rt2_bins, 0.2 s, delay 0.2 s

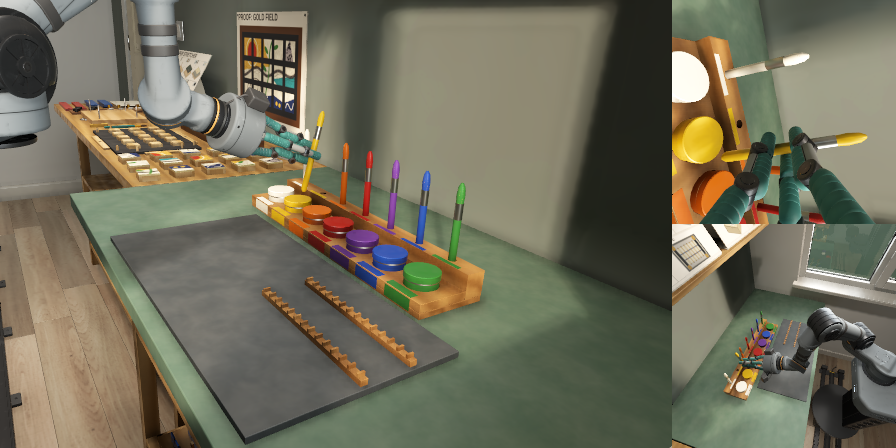R 704 113 942, 93 5 -37, 28 53 80, 19. Base. Camera 183 -732 1158, 54 77 -34, 83 -56 5

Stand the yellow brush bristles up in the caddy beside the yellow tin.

0 140 132 128 131 109 123 255 128 128 128
